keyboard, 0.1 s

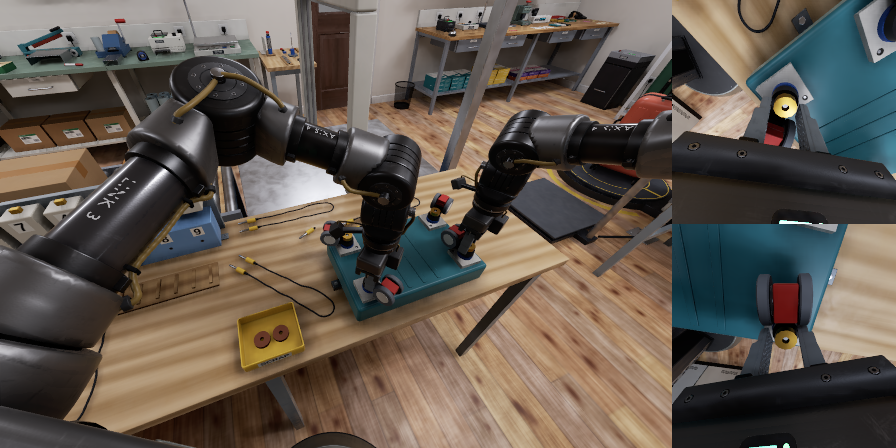R 326 493 429, -1 100 0, 72 1 69, 32. L 83 492 328, 0 100 0, 47 0 88, 32. Base. Camera 602, 0 70 71, 100 0 0

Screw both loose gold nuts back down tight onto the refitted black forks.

R> q1 x32 L> x32
